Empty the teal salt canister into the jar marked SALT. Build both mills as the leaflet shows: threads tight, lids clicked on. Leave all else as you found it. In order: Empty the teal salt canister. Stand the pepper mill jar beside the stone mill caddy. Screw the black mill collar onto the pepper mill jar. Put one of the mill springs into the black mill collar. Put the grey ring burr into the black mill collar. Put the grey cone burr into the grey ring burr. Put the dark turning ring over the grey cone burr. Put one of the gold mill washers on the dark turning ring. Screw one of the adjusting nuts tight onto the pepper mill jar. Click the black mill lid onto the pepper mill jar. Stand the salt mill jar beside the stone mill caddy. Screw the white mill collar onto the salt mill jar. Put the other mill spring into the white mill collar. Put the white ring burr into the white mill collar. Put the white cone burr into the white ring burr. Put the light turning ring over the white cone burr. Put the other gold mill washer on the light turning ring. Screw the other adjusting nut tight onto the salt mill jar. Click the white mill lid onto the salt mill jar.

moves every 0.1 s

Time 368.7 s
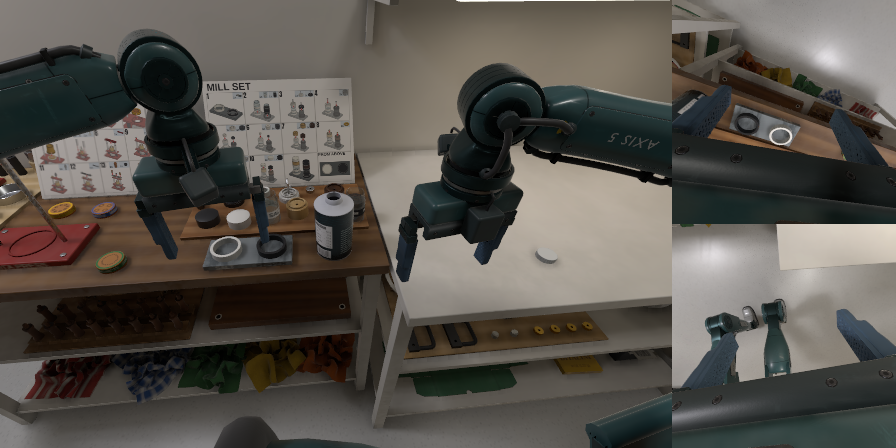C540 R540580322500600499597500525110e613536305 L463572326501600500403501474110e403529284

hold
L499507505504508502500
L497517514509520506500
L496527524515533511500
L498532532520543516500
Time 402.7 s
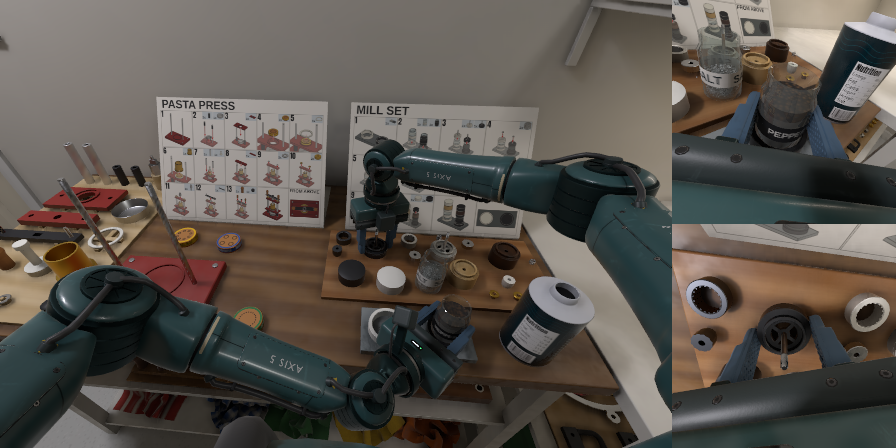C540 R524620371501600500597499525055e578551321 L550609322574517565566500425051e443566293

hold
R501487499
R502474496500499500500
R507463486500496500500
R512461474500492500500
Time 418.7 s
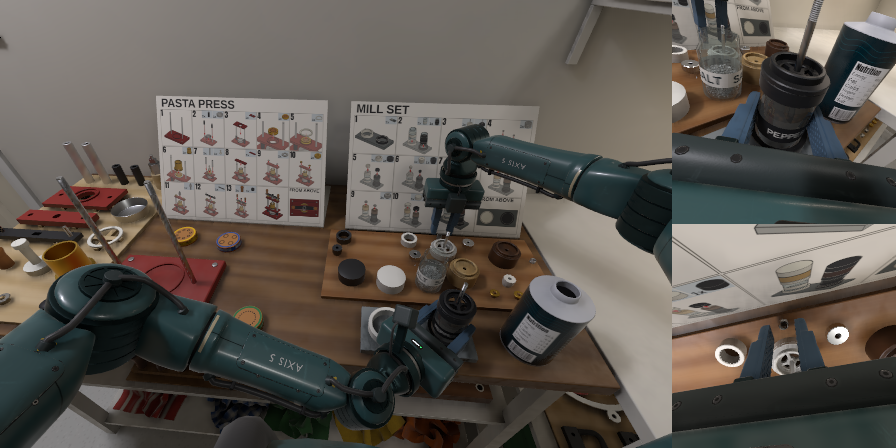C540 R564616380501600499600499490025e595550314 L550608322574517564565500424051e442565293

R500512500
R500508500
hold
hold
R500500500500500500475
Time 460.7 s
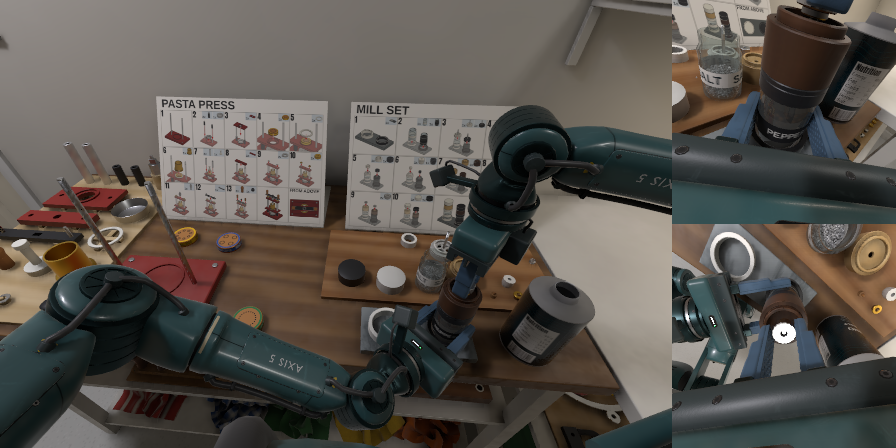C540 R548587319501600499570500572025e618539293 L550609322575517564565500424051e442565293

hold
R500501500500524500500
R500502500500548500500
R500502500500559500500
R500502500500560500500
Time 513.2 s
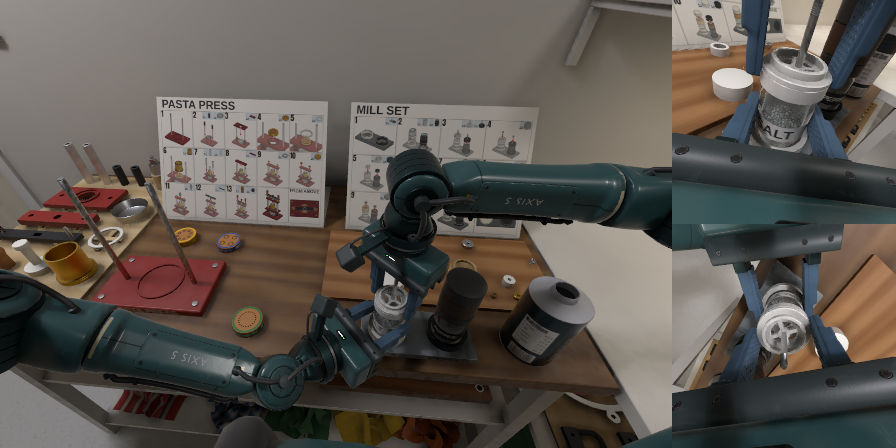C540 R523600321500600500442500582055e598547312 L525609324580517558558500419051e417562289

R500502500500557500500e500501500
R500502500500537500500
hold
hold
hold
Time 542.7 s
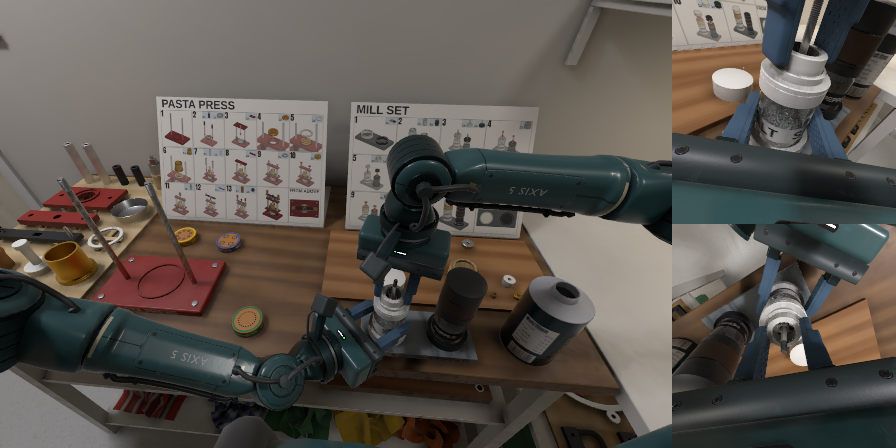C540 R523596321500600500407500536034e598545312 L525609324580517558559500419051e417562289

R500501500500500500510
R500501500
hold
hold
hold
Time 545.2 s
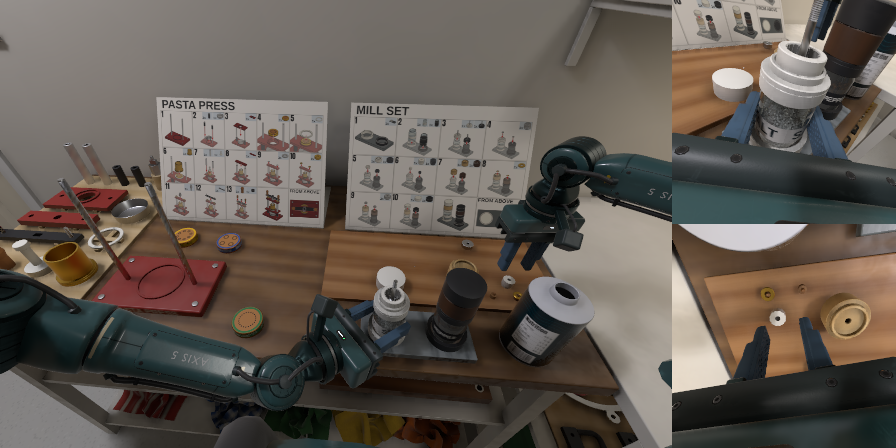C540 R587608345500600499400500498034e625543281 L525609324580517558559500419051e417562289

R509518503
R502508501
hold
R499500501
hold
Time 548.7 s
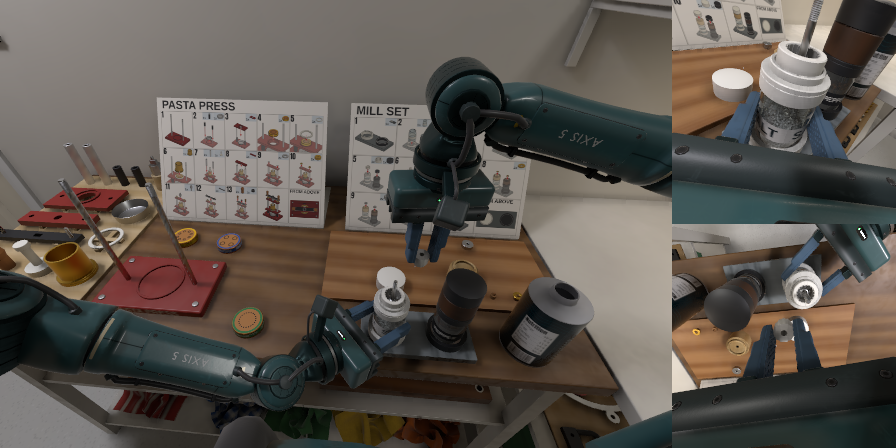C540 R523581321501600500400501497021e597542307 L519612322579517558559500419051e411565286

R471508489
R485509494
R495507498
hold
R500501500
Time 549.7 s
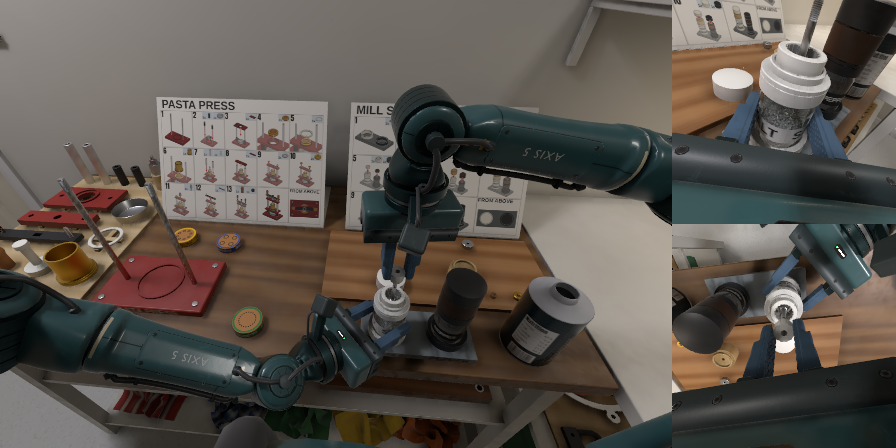C540 R523584321500600499400500498021e597540313 L525609324580517558559500419051e417562289

R500509500
hold
hold
hold
R500511500
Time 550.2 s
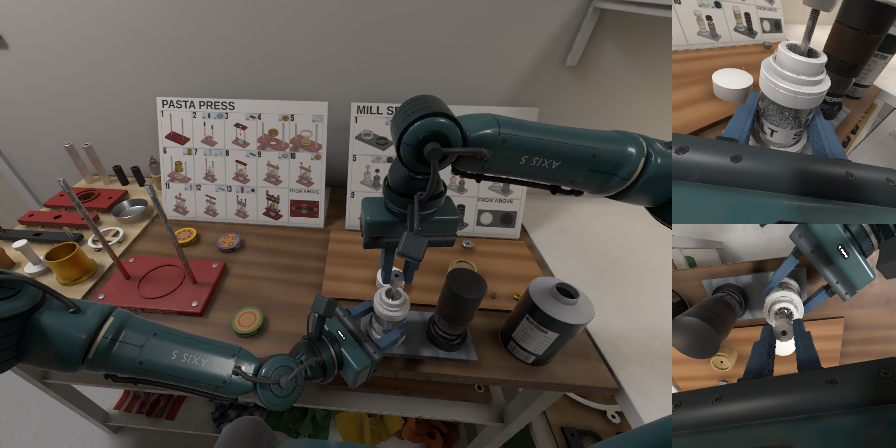C540 R523586321500600500400500498021e597541313 L525609324580517558559500419051e417562289

R500521500
R500522500
R500515500500500500510
R500507500500500500509
hold
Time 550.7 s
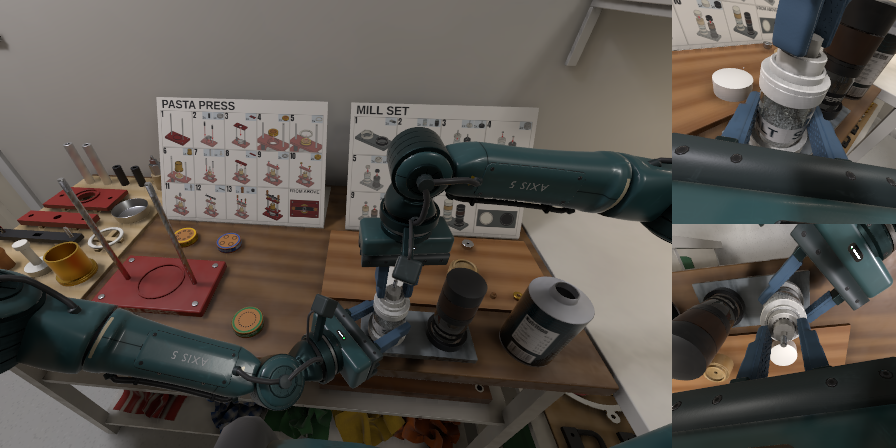C540 R523594321500600499400500498030e597545313 L525609324580517558559500419051e417562289

R500500500
hold
hold
R500486500
R500473500
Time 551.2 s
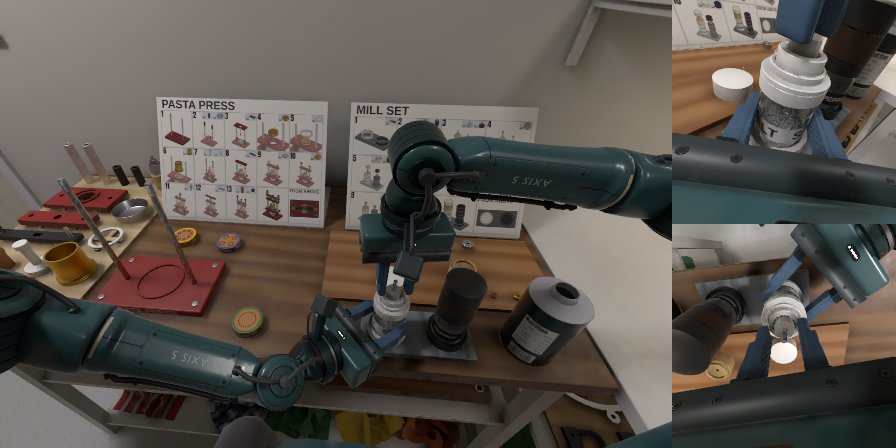C540 R523592321500600499400500498030e597544313 L525609324580517558559500419051e417562289

R502466502500499500500
R507470505500498500500
R519483513500495500500
R531498521500492500539
R539512527500490500500
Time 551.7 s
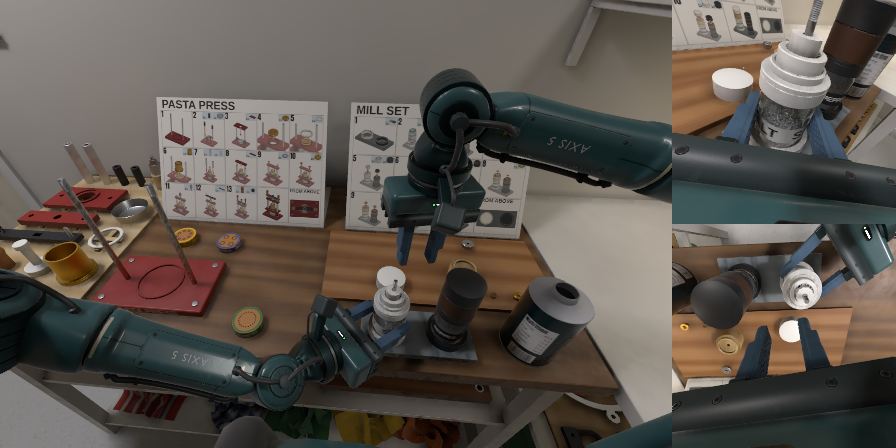C540 R532581327500600500401500489036e602540309 L525609324580517558559500419051e417562289

R541521529500489500500e528504476
R542526529500488499500
R541529529500489499500
R540532528500489500500
R539533527500489500500
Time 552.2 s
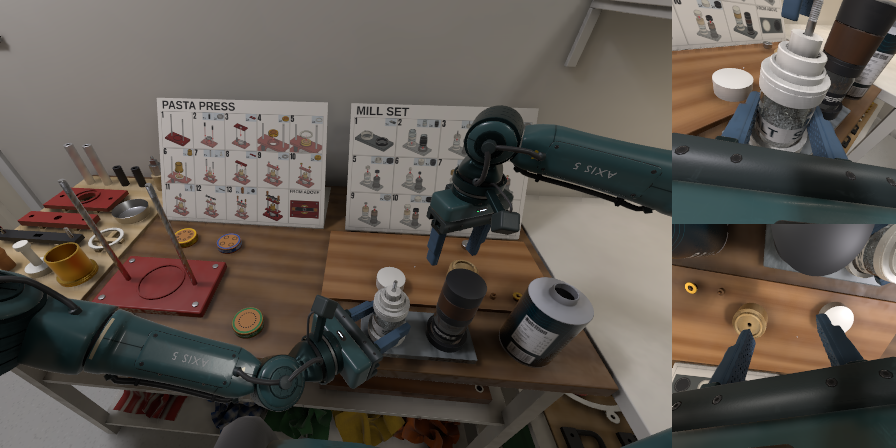C540 R545598338501600499404500471069e607547297 L519612322579517558559500419051e411565285

R535532524501490500500
R530530521501492500500
R521524514501495500500
R511517508501497500500
R504508503
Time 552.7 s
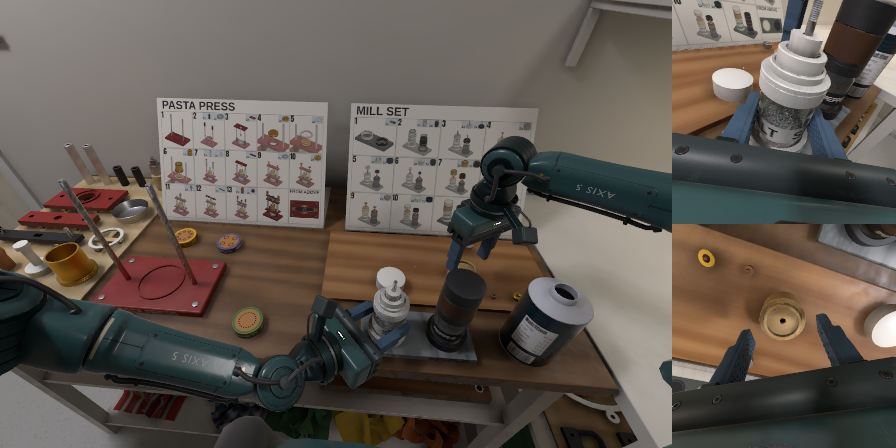C540 R559612347501600500409500459069e610550293 L519612322579517558559500419051e411565285

hold
hold
hold
hold
R500508500
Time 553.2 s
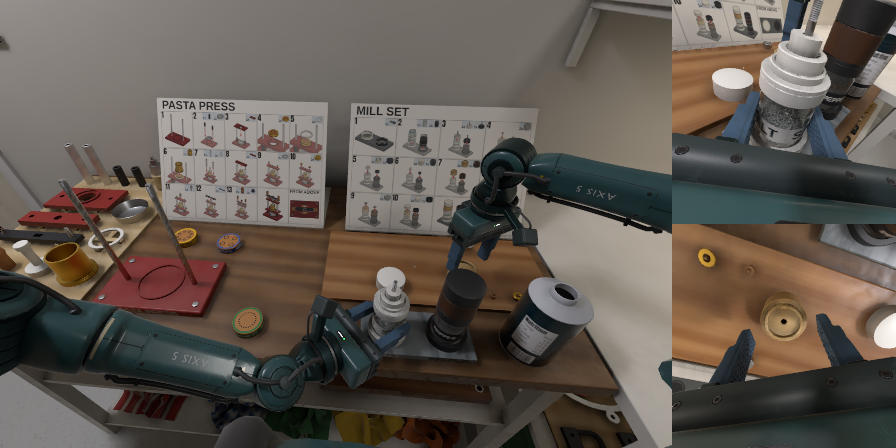C540 R559612347501600500409501459069e610550293 L519612322579517558559500419051e411565286

R500517500
R500521500
R500518500
R500513500
R500508500
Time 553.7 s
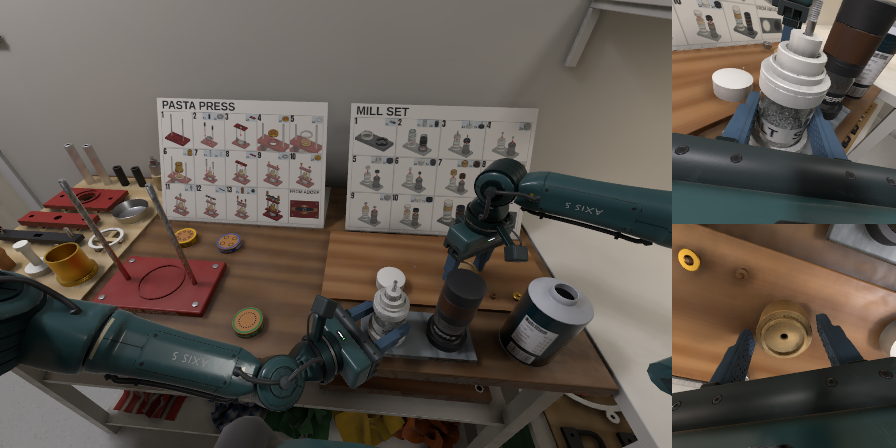C540 R560621347501600500409501459069e610552293 L519612322579517558559500419051e411565285

R500504500
hold
hold
R500500500499500500460
R500500500499500500460
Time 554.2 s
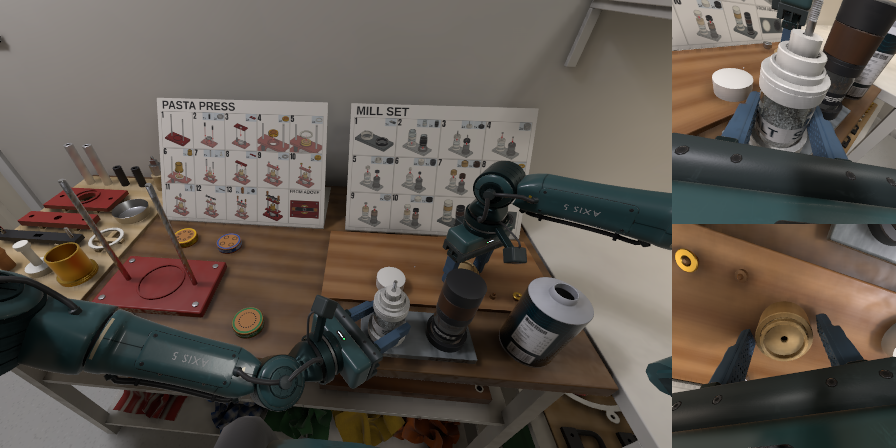C540 R560622347501600499409500459069e609552293 L519612322579517558559500419051e411565286

R500500500500500500460
R500499500501500500460
R500500500500500500490
R500500500500500500490
R500500500500500500490
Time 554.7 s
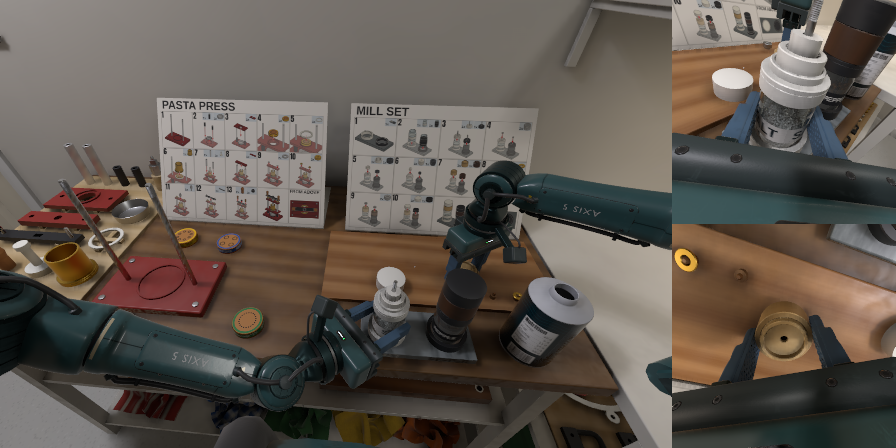C540 R560622347501600499409500459055e609552293 L519612322579517558559500419051e411565285

hold
hold
hold
hold
R500486500
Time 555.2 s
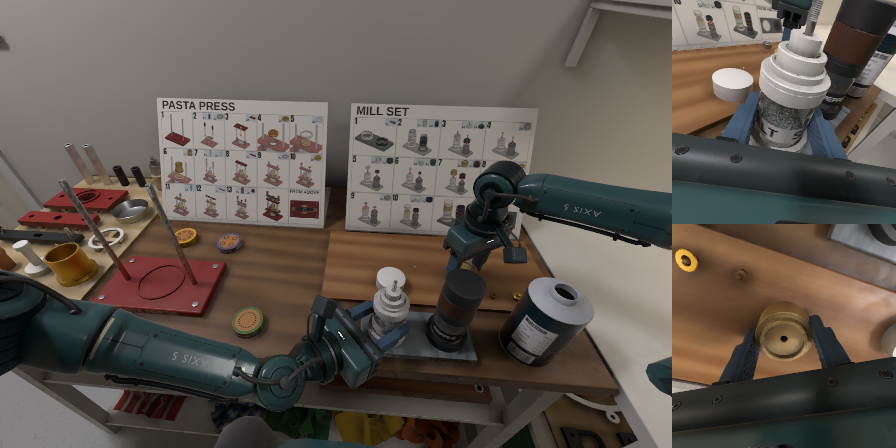C540 R560621347501600499409500459055e609552293 L519612322579517558559500419051e411565285

R498471499
R493457496
R486452491
R479452486e497486506
R472456481
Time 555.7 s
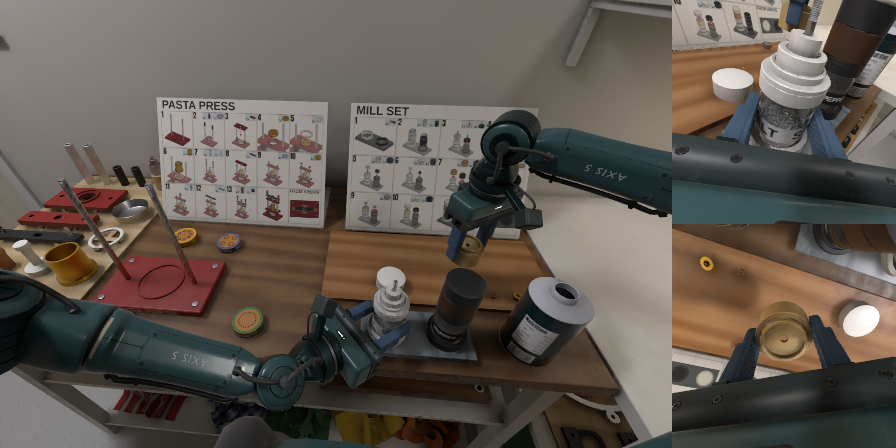C540 R559596345501600500409501460055e616544295 L525609324580517558559500419051e417562289

R467460477
R464465475
R461470473
R458474471
R456480470
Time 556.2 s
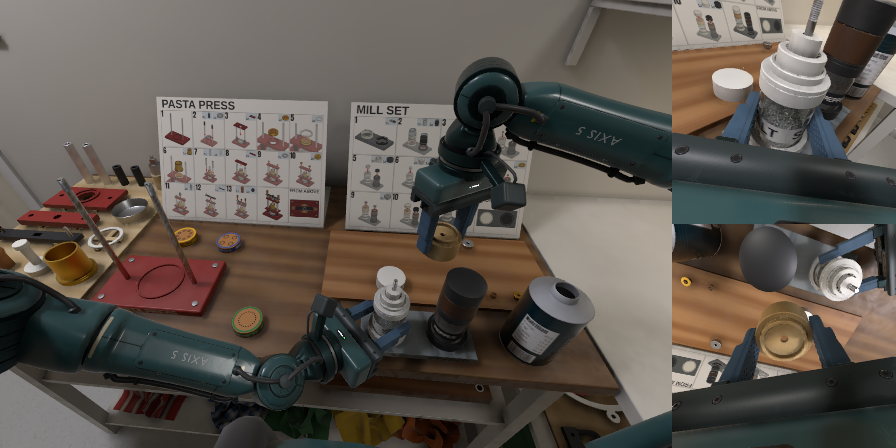C540 R539579332500600500409500460055e609539304 L525609324580517558559500419051e417562289

R456486470
R462497473
R469507478
R481518487
R491525495
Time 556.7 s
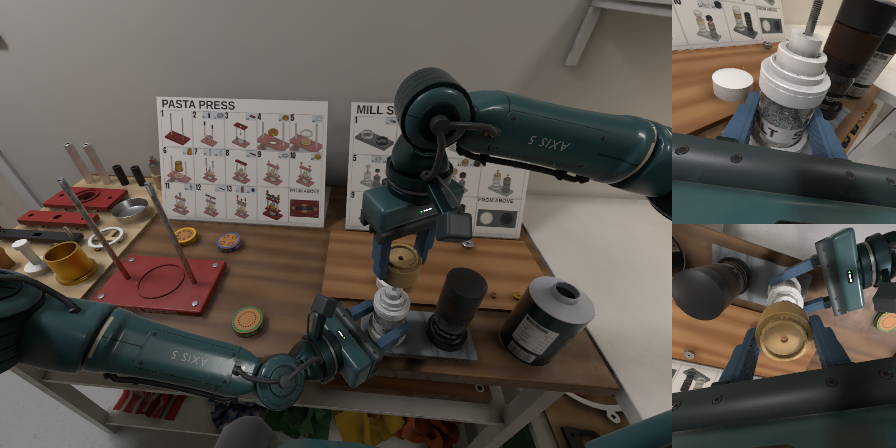C540 R523581321501600500409500460055e597539313 L525609324580517558559500419051e417562289

R498524499
R500518500
R500510500
hold
hold
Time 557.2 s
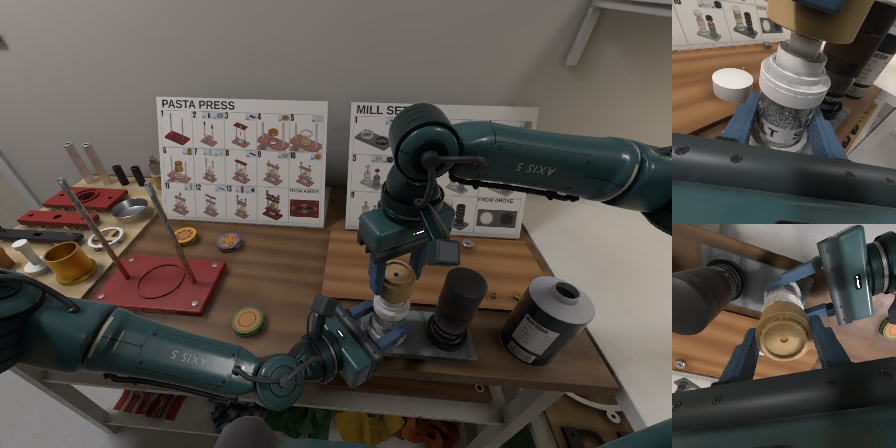C540 R523588321500600499409500460055e597543313 L525609324580517558559500419051e417562289

hold
R501504500
R501508501
R501509500e500500499
R500507500
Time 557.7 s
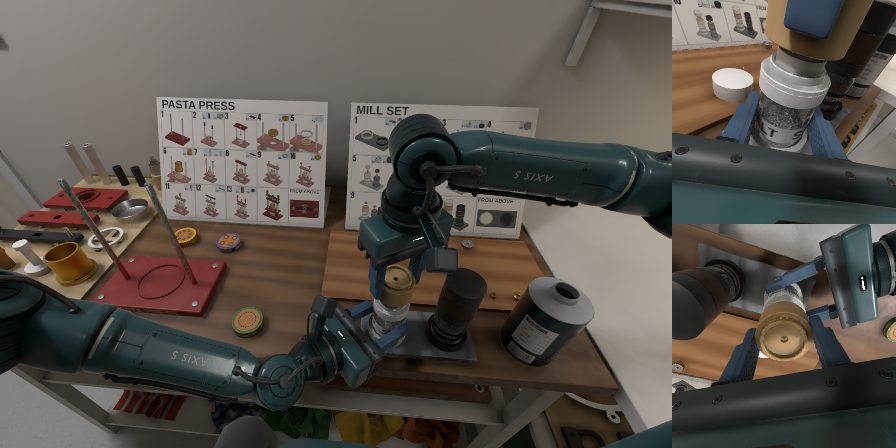C540 R523590321500600499409500460055e597544313 L525609324580517558559500419051e417562289

hold
hold
hold
R500504500
R500509500
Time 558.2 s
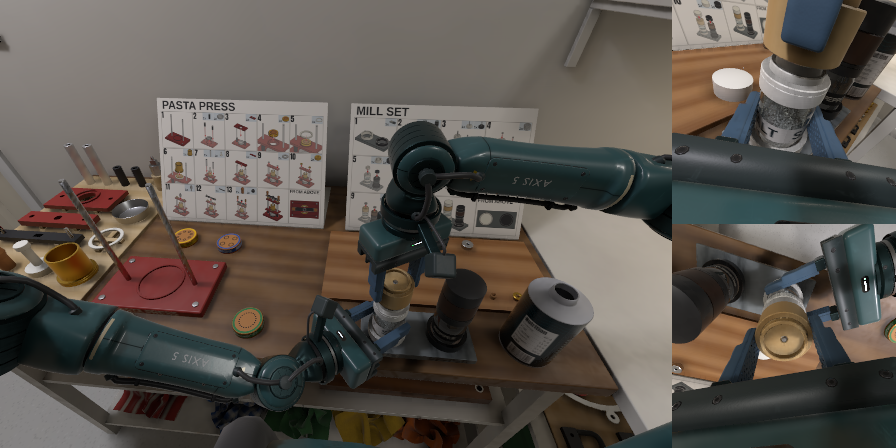C540 R517595318500600499409500459055e591547311 L519612322579517558559500419051e411565285

R500510500
R500506500
R500503500
hold
hold
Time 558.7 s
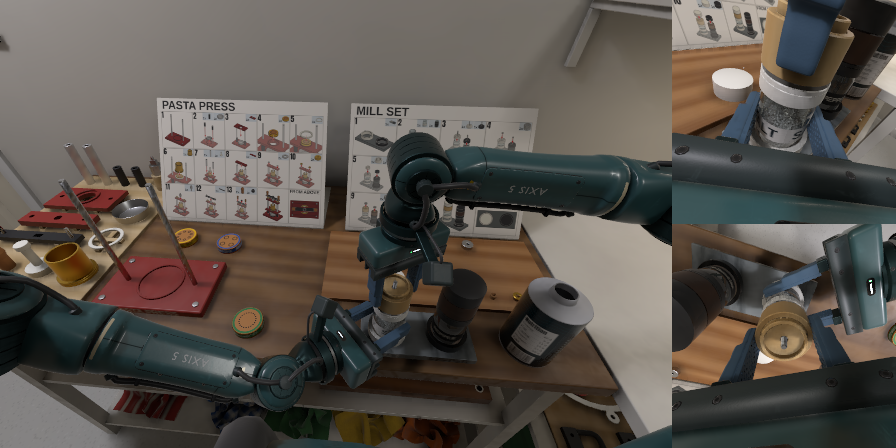C540 R517598318500600500409500459055e591548311 L519612322579517558559500419051e411565285

hold
R500501500
R500502500500500500510
R500502500500500500509
hold
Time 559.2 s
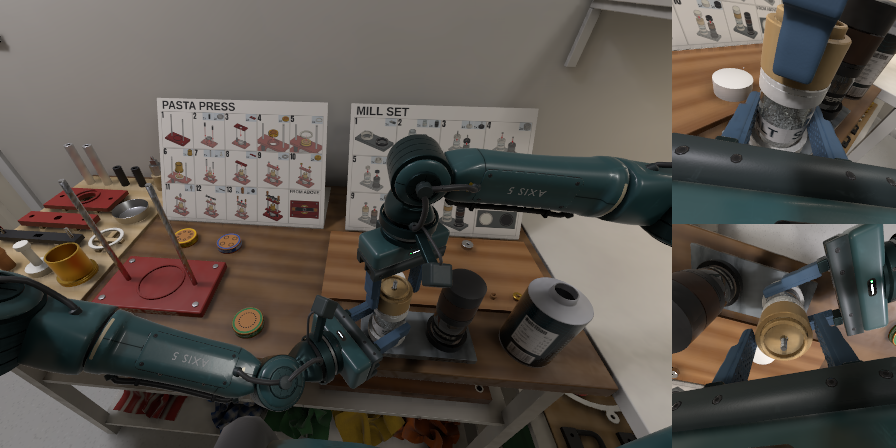C540 R517599318500600500409500459064e591549310 L519612322579517558559500419051e411565285

hold
hold
hold
R500486500
R500472500
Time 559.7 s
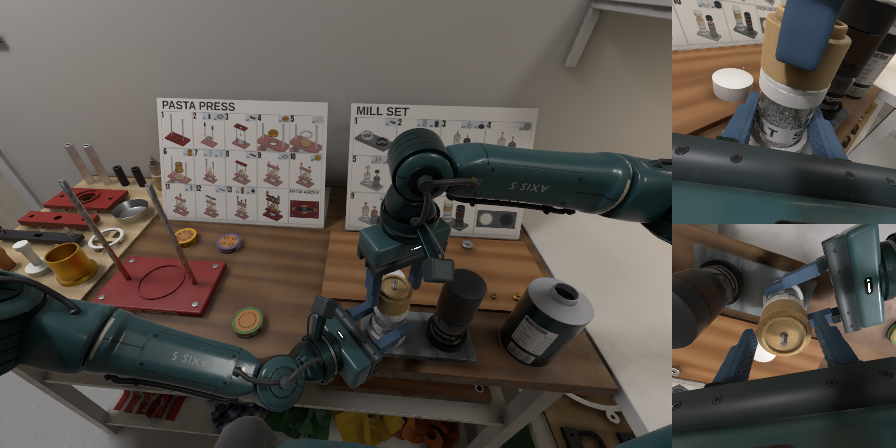C540 R517595318500600500409500459064e591548311 L519612322579517558559500419051e411565285

R502463501500498500500
R506462502500495500500
R520464505500484500500
R534468509500472499468
R546474512500464499500
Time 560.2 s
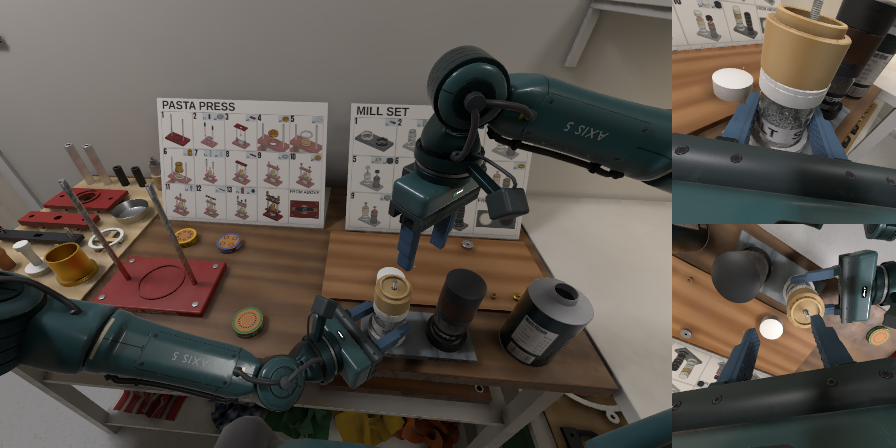C540 R527577321500600500424500435053e596541307 L519612322579517558559500419051e411565286

R551482514499460500500
R554490514499457500500
R554496514500455500500
R554503514500456499500
R554509514500456499500
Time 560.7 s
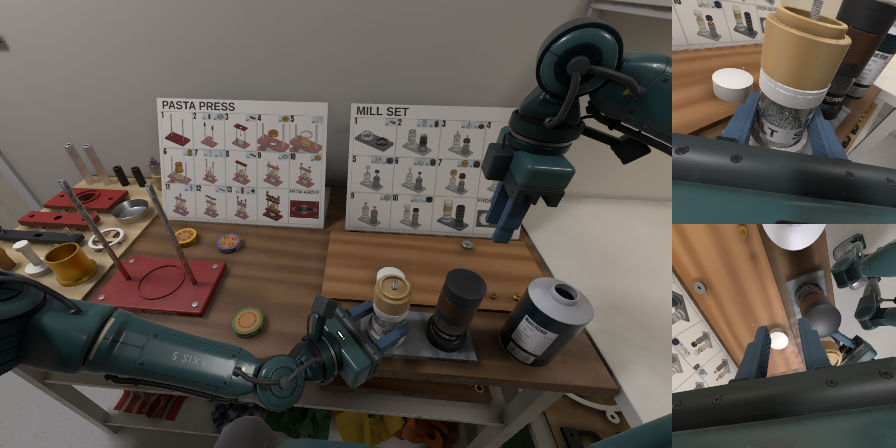C540 R552573328500600499483499401032e612542290 L519612322579517558559500419051e411565285

R552518514500458500500
R548526513500461500500
R542534511500465500500
R536541510501470499500
R529547508501476499500
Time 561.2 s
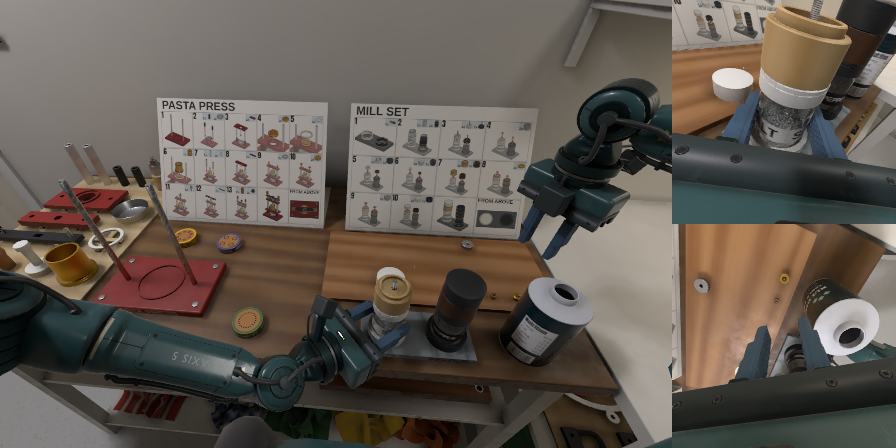C540 R578591334501600499550499414032e621543275 L519612322579517558559500419051e411565285

R521550506500482500500
R513550503500488500500
R508546501500493500500
R504534501
R501521501
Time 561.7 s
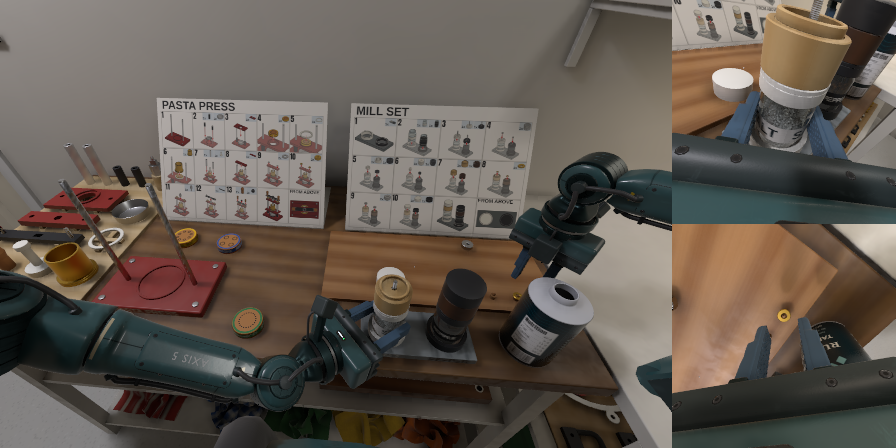C540 R583612336501600499564498423032e621545273 L519612322579517558559500419051e411565285

R499509500501500500500
hold
R500500500
hold
R500502500
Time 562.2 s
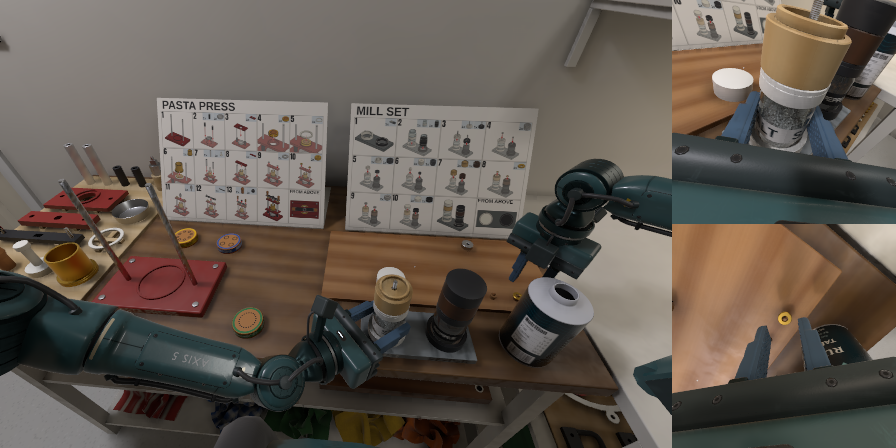C540 R583614336501600499564499423032e621545273 L519612322579517558559500419051e411565285

R500510499
R500519499
R500521500
R500516500
R500508500
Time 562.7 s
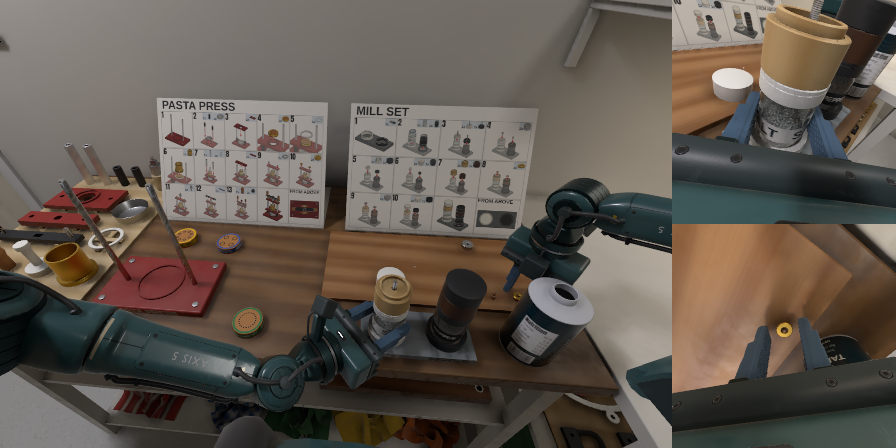C540 R583622335501600499564499423032e621546274 L519612322579517558559500419051e411565285

hold
R500500500
R500500500500500500468
hold
hold
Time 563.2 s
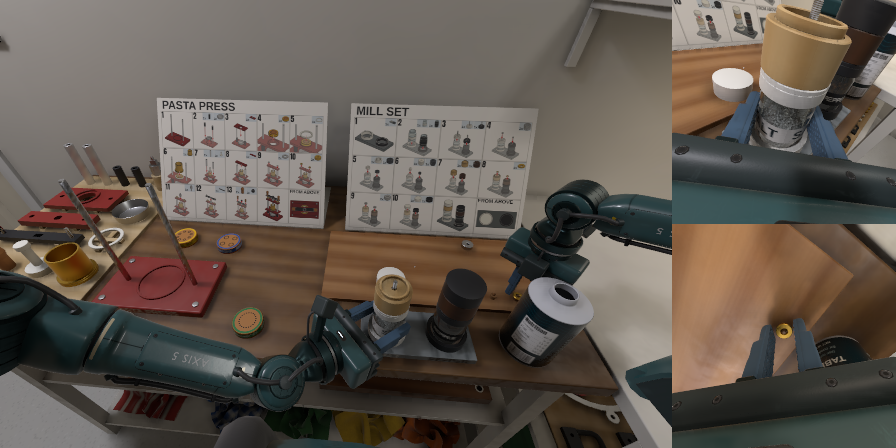C540 R583623335501600499564499423018e621546274 L519612322579517558559500419051e411565285

hold
hold
hold
hold
hold
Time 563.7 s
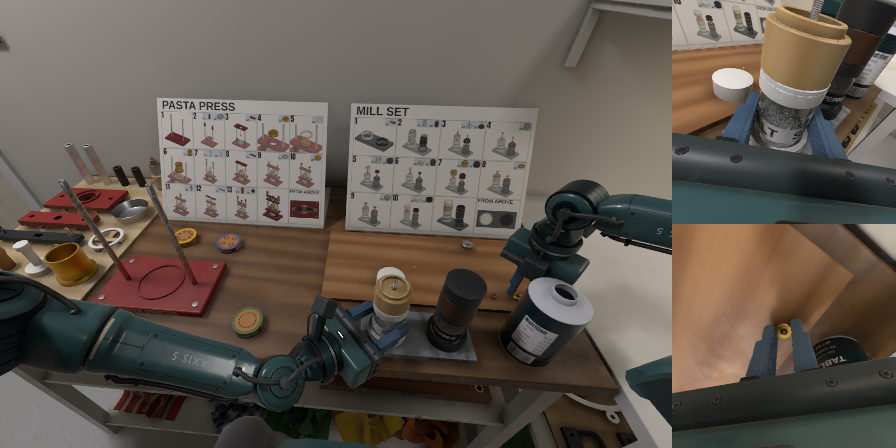C540 R583623335501600499564499423017e621546274 L519612322579517558559500419051e411565285

R500486500
R498472500
R492458498
R484452496
R474453493
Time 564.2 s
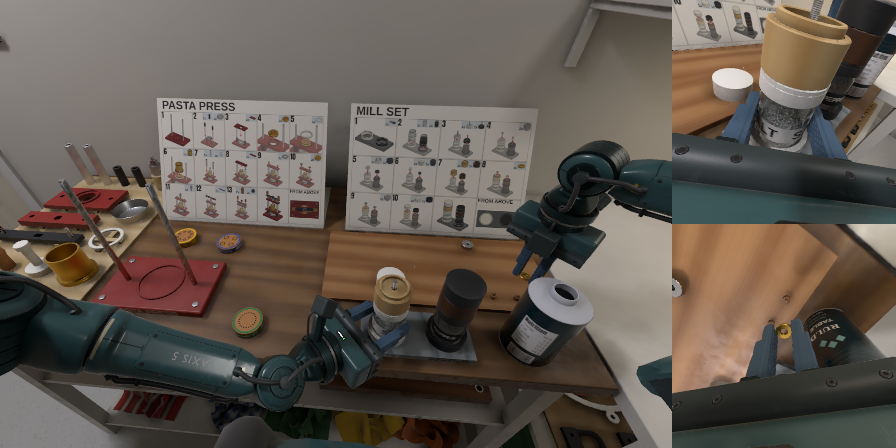C540 R580607335501600500563500423017e622544273 L519612322579517558559500419051e411565286

R465459491
R458465489
R454469488e488499526 Le500501500
R451475487e485498530
R450478487e480498534
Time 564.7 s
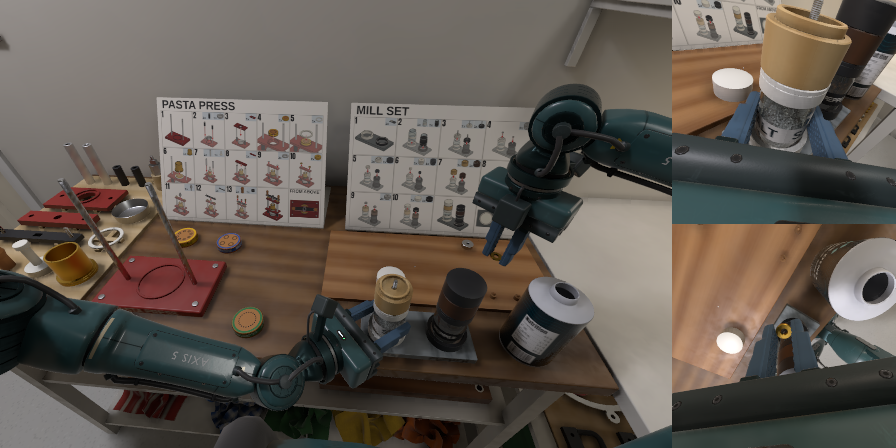C540 R562585331501600500563499422017e623541285 L525609324580517558559500419051e417562289

R448484486e476499537
R447486486
R446491486
R446494486
R450501487
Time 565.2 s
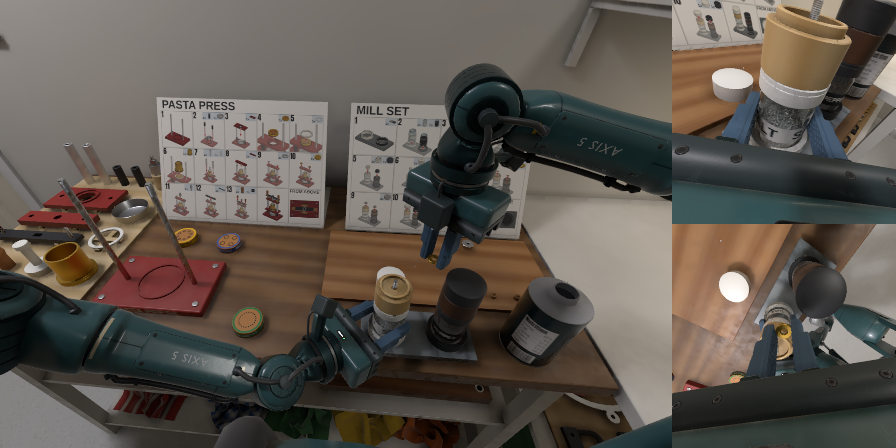C540 R534579324501600500563499422017e607541305 L525609324580517558558500419051e417562289

R456506488
R471510492
R485511496
R495508498
hold
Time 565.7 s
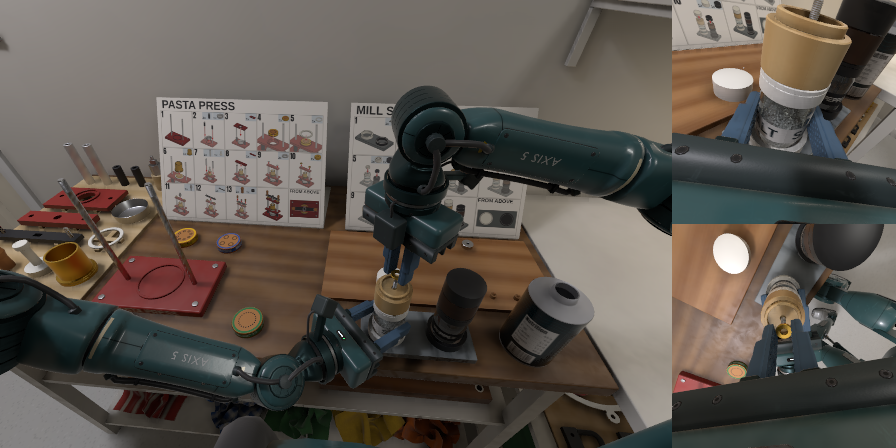C540 R523584320500600499563499422017e596543313 L525609324580517558559500419051e417562289

hold
hold
R500506501
R501511501
R501511501e503501498
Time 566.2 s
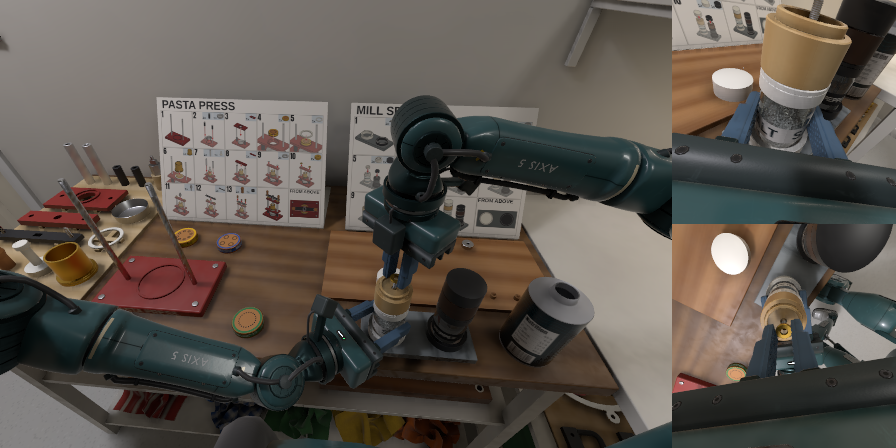C540 R523586321500600499563499422017e597544313 L525609324580517558559500419051e417562289

R500508500
R500504500
R500502500
hold
hold
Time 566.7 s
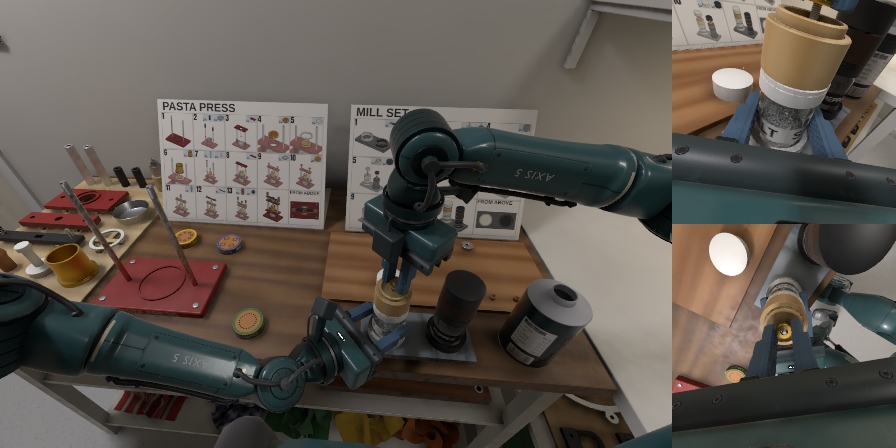C540 R517592318500600499563499423017e591548311 L519613322579517558559500419051e411565285

R500502500
R500504500500500500510
hold
hold
hold
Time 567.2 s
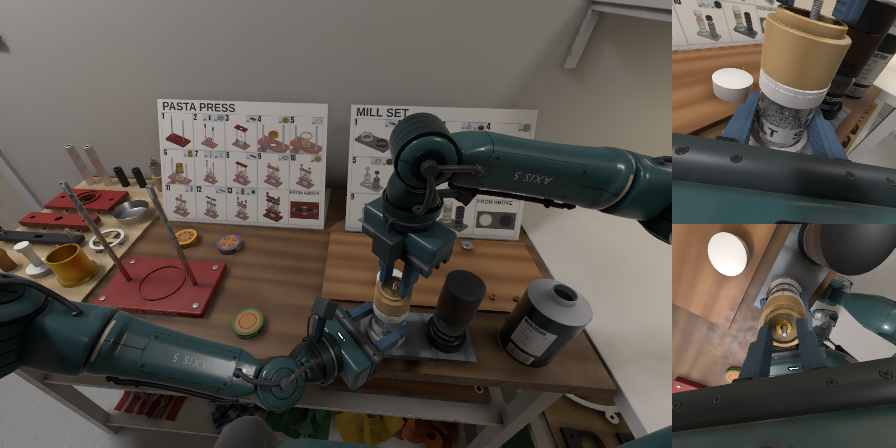C540 R517593318500600499563499423027e591548311 L519613322579517558559500419051e411565285

hold
hold
R500488500
R502477501500499500500
R508476508500497500500
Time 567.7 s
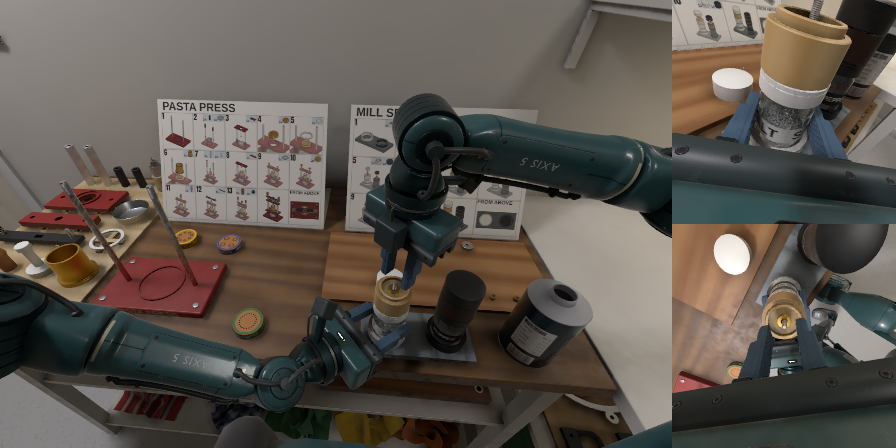C540 R517587319500600500564500423027e591546311 L519613322579517558559500419051e411565285

R517484517500494500511
R527496528500491500500
R536506536500487500500
R540514539500486500500
R540518539500486500500
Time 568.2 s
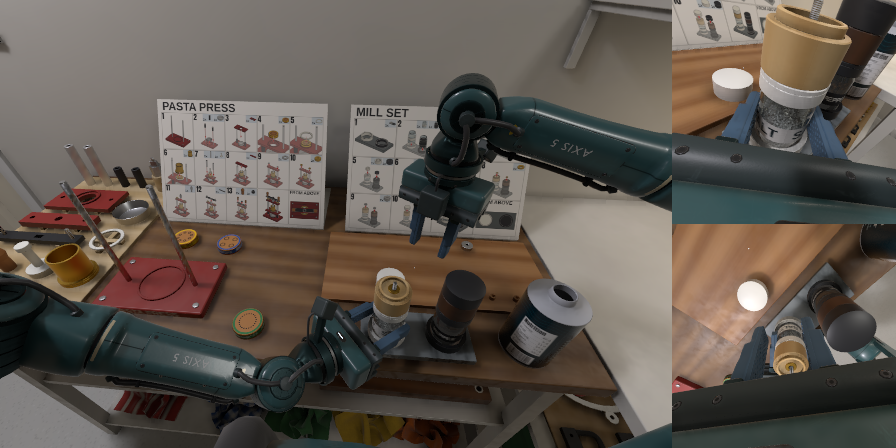C540 R532587333500600499576499435038e600546304 L519613322579517558559500419051e411565285

R539522539500486499500
R538523539500486499500
R537524538501486500500
R537525537501487500500
R537527537501487500500
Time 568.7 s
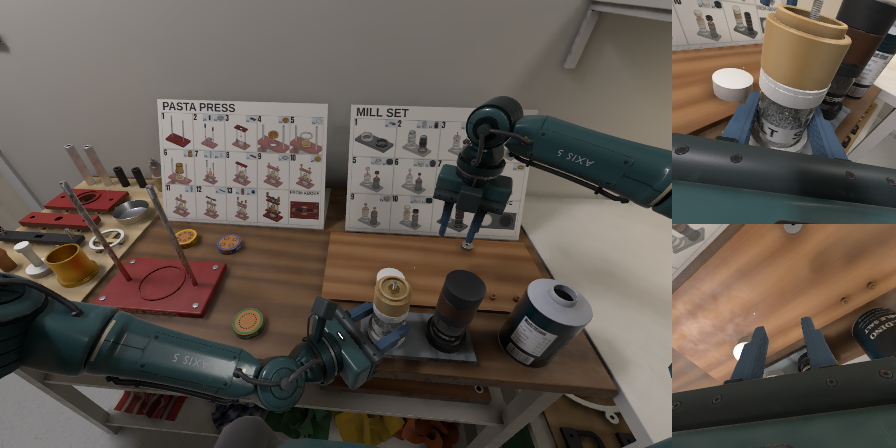C540 R554600355500600499591499458038e604549300 L519613322579517558559500419051e411565285

R536528536501487500500e497503503
R535528535501487500500
R531527532501488500500
R522524523500491499500
R513518515501495499500
